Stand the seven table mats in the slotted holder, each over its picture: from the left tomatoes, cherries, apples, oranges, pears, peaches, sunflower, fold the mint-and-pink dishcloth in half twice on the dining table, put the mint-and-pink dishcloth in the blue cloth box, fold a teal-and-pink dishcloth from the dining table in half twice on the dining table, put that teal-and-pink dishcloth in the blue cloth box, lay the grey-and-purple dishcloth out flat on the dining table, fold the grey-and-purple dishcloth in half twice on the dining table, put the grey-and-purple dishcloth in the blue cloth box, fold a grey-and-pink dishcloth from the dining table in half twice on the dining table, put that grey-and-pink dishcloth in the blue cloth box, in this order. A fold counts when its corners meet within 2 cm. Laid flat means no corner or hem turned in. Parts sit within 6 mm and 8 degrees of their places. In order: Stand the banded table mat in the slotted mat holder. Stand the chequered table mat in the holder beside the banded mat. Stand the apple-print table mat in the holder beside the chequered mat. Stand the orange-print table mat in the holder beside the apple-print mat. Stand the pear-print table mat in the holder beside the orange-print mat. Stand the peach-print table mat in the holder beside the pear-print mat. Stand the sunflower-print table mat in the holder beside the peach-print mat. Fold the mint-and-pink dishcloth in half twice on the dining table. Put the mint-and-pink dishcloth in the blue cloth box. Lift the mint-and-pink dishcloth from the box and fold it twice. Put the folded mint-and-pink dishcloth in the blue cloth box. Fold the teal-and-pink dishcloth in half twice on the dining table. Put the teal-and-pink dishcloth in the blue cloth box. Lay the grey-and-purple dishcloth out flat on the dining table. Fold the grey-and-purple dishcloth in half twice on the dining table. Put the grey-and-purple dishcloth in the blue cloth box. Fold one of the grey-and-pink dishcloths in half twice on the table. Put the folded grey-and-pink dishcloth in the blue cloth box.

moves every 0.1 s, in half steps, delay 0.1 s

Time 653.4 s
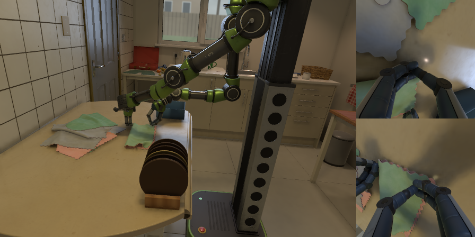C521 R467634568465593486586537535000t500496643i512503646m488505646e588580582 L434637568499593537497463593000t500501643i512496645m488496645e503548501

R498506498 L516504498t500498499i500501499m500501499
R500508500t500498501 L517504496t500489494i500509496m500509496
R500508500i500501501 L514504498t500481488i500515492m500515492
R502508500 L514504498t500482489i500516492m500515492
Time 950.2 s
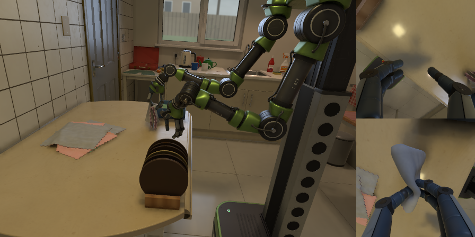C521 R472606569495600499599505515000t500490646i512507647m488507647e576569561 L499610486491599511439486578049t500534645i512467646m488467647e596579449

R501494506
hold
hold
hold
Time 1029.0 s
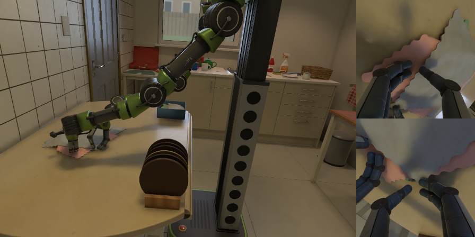C521 R409636490488590458569538562014t500484646i512515647m488515647e502566561 L380637487479591535453459578013t500516645i512485647m488485647e478557465

R520502504
R516502502
R510502501
Ri500505502
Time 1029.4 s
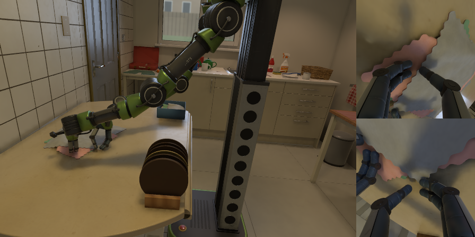C521 R411636490488590458569538562014t500484646i512516647m488515647e504567562 L380637487479591535453459578013t500516645i512485647m488485647e478557465

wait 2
Ri500505501 L504500500i500497500
L504494500
L504484498
Ri500504502 L505472495
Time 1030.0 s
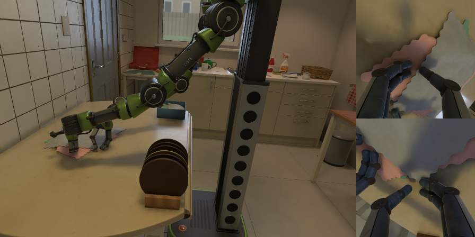C521 R411636490489590458569538562014t500484646i512516647m488515647e504568562 L380636486479591535453459578016t500516645i512483647m488482648e479558465

L507458491496500500500i500501500
L514450488492500497500i500502500m500502499
L520442482489502495500m500504499
Ri500504501 L525438479485502490500
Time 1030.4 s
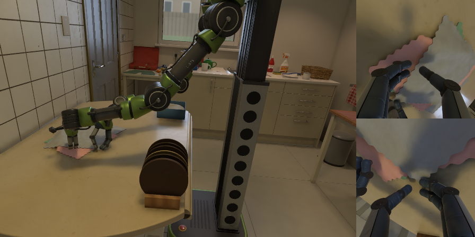C521 R411636490488590458569538562014t500484646i512516647m488515647e504568562 L382627484481593531453464580015t500516645i512484647m488483647e484562465

Ri500504501 L527434477485502490500i500501500
L527436477483502490500
L522448483487502492500
L518462488491502493500
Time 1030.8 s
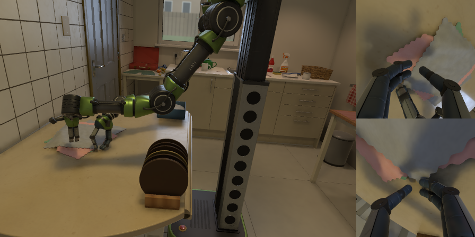C521 R411636490489590458569538562014t500484646i512516647m488515647e504568562 L386618480486596523452473583014t500516645i512485647m488485647e488565466

Ri500503501 L511478493495500495500
hold
L502496500
hold
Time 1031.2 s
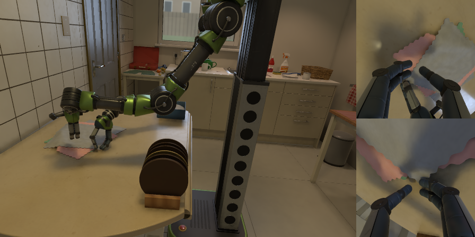C521 R411636490489590458569538562014t500484646i512515647m488515647e504568562 L387616479488597521451476584014t500516645i512485647m488485647e488565466

hold
hold
B499500500
B490500500
B475501500
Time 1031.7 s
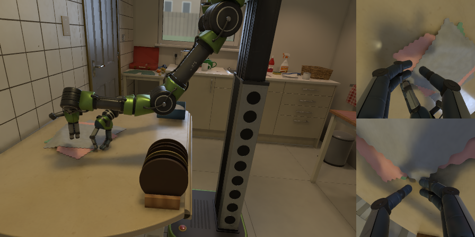C521 R412636490489590458569538562014t500484646i512515646m488515647e505568562 L387616479488597521451476584014t500516645i512485647m488485647e490565466

Ri500504502 B461502500
Ri500507503 B455502501
B457501501
Ri500506502 B468501500
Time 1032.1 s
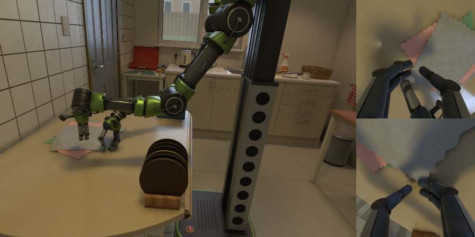C521 R431636488488590458569538562014t500484646i512516647m488515647e523568560 L407615476487597521451475584013t500516645i512485647m488485647e507566464

R494504503500500498500 B485500500
hold
Ri500499500
Ri500499500
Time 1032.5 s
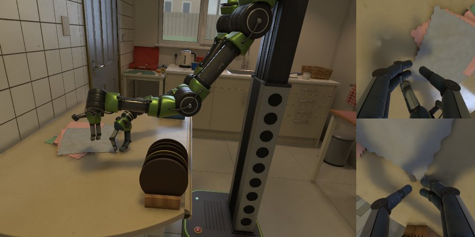C521 R434636487489590458569538562015t500484646i512517647m488515647e526567559 L410616476488597521451475584013t500516645i512485647m488485647e510565463

hold
hold
hold
Ri500504501
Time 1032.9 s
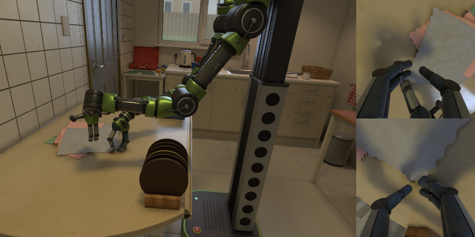C521 R434636488489590458569537562013t500484646i512514647m488515647e526568560 L410615476488597521451476584013t500516645i512485647m488485647e511565463

Ri500504501
L500500502
Ri500504501
R504500502
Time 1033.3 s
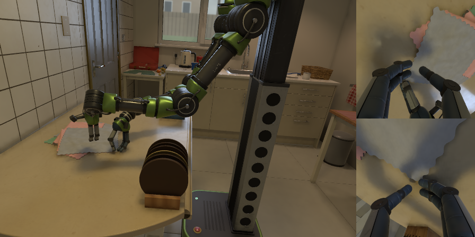C521 R434637488489590458569537562013t500484646i512514646m488515647e526568559 L409616476488597521451476584013t500516645i512485647m488485647e510565463

hold
R502496502
R502492502i500505502
R500488502
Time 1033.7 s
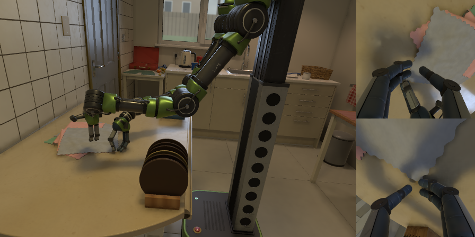C521 R434636488489590458569537562014t500484646i512515647m488515647e526568560 L409616476488597521451476584013t500516645i512485647m488485647e510565463

R500482502
R494482503
R483484506502498498500i500498499
R473488509504496497500i500497499
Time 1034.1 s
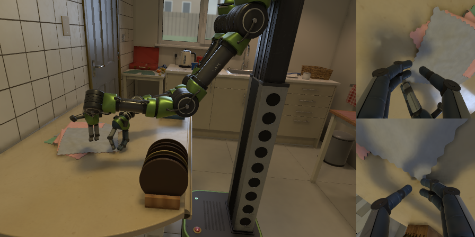C521 R432634488489590458569537562015t500484646i512518648m488515647e526567560 L409616476488597521451476584013t500516645i512485647m488485647e510565463

R464492512505494495500i500497499
R469498510505496495500
R479502509
R493508505502498498500
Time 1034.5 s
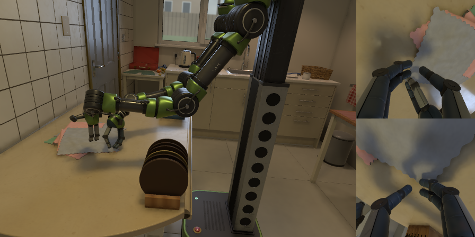C521 R427634490493592460568533565014t500484646i512516647m488515647e518562558 L409616476488597521451476584013t500516645i512485647m488485647e510565463

R500510504
R502508502
R502510502
R504510500
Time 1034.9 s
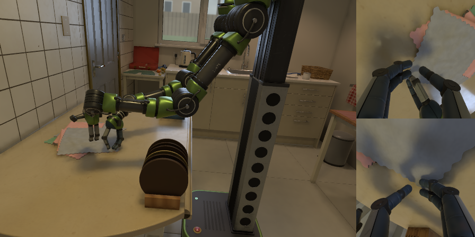C521 R426636490494592461568533566014t500484646i512516647m488515647e516561557 L409616476488597521451476584013t500516645i512485647m488485647e511565463

hold
R506504501
R510502501
R518502500
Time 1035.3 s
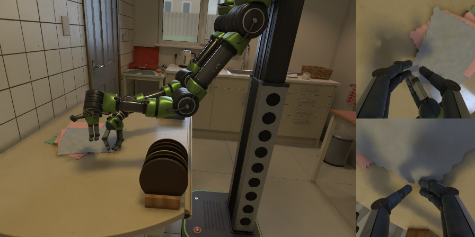C521 R427637490494592461568533566013t500484646i512513646m488515647e516561557 L409616476488597521451476584013t500516645i512485647m488485647e510565463

R530500500500498498500
R542500499
R555500499502496496500i500504501
R564500500
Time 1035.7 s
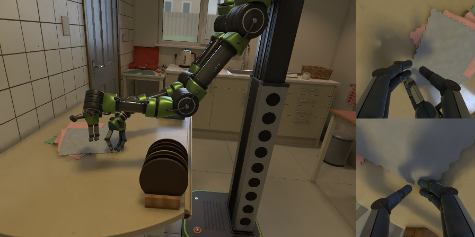C521 R432637489495592461568532567013t500484646i512512646m488515647e522565559 L409616476488597521451476584013t500516645i512485647m488485647e510565463

R568500500502496496500i500505502
R570500501502496498500
R570500503502494496500i500505502
R570502504
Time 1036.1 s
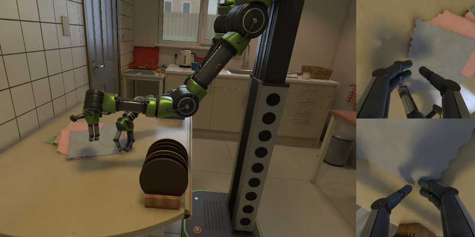C521 R445637489497593463566529569013t500484646i512514646m488515647e532571562 L409616476488597521451476584013t500516645i512485647m488485647e510565463

R570502504502494496500i500505502
R570502506
R569500508502496496500i500506502
R569502510502496496500
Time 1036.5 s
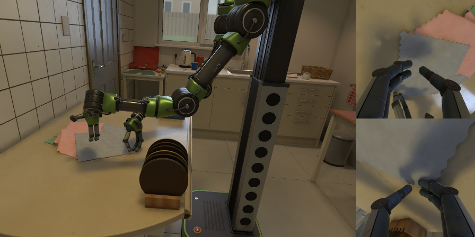C521 R455637490499593464565528571013t500484646i512514646m488515647e541575565 L409616476488597521451476584013t500516645i512485647m488485647e510565463

R569502512502496496500i500506502
R571502515502494496500i500506502
R568502518
R568502520502496496500
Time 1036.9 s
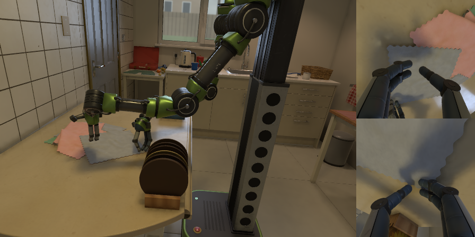C521 R466637492501594466563526573013t500484646i512514646m488515647e549578569 L409616476488597521451476584013t500516645i512485647m488485647e510565463

R568502522502496496500i500506502
R566502524502494496500i500507502
R565502528502494496500
R563502532
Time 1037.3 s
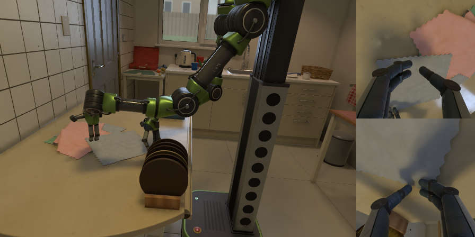C521 R478637496504594467561523575014t500484646i512515647m488515647e558580574 L409616476488597521451476584013t500516645i512485647m488485647e510565463

R562504536502496496500
R560504539502496496500
R555504543504494497500
R553504547
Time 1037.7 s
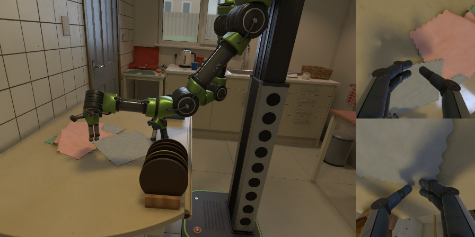C521 R487637503506595469560521577014t500484646i512515646m488515647e566581580 L409616476488597521451476584013t500516645i512485647m488485647e510565463

R551504548502494496500
R546504552502496496500
R544504554502496496500
R539504557504496497500
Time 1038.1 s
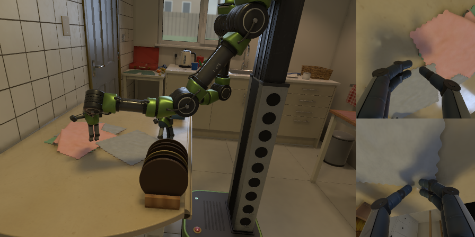C521 R494637510508595470558520579014t500484646i512515646m488515647e574581584 L409616476488597521451476584013t500516645i512485647m488485647e510565463

R535504559504496497500
R532502554504496497500
R526502550502496498500
R521502539502496498500
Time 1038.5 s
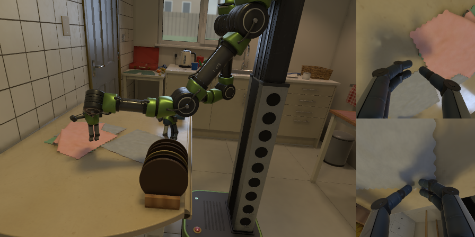C521 R499637519510596472557517581014t500484646i512515646m488515647e580580587 L409616476488597521451476584013t500516645i512485647m488485647e510565463

R515504528
R510504515
R507504509
Ri500507503
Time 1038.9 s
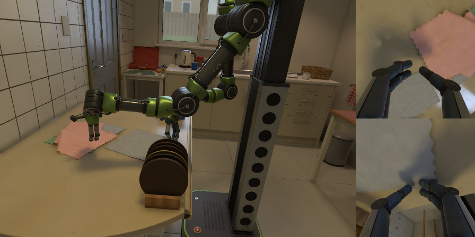C521 R500637522510596473556517581014t500484646i512514646m488515647e583580588 L409616476488597521451476584013t500516645i512485647m488485647e510565463

hold
Ri500508503
hold
R503502504 L504498502
R503502508i500509503 L507498505
R502504518 L515498512498502500500
R501504528500498500500 L524498519496502498500
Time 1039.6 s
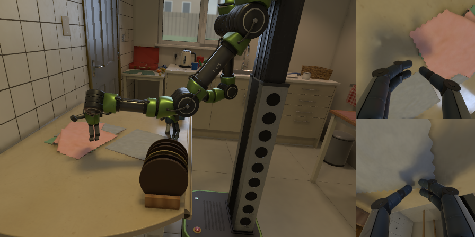C521 R501637523511596473556517581013t500484646i512514647m488515647e583580588 L410616477488597521451476584013t500516645i512485647m488485647e511566464

R501504540500496500500 L531498528494504497500
R500504552 L538500533494504497500
R501504561500496498500i500509502 L542498535492504497500
R500504566502496498500 L546498538492504497500
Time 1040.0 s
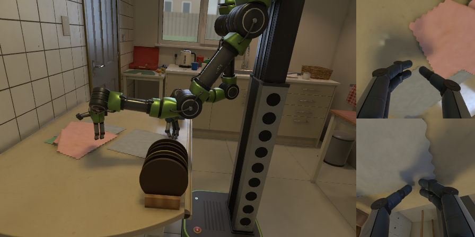C521 R500637531511596473554517582014t500484646i512514647m488515647e586579587 L416616482490598518453479586013t500516645i512485647m488485647e516569466

R500504568502496498500 L546498536493504495500
R499504570502496500500i500509503 L546500538495504495500
R499504570500496500500 L544500536495504495500
R500504568 L544498538492504497500
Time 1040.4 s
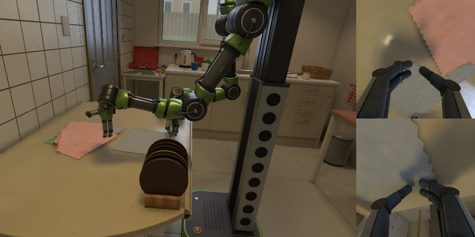C521 R500637542512596474552516584014t500484646i512515646m488515647e588579584 L424616488493599514455484588013t500516645i512485647m488485647e522572469

R498504568 L544498536492504497500
R498504568502498500500 L540498533494504497500
R497504570 L533500526496502498500
R497504570502496498500 L522500519496502498500
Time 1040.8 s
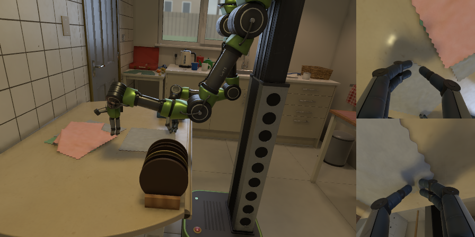C521 R499637555512596474551516584014t500484646i512515646m488515647e588579581 L431616494494599510456488589013t500516645i512485647m488485647e527574472

R498504568 L515500512
R498504568
R500504568500498500500
R500504568
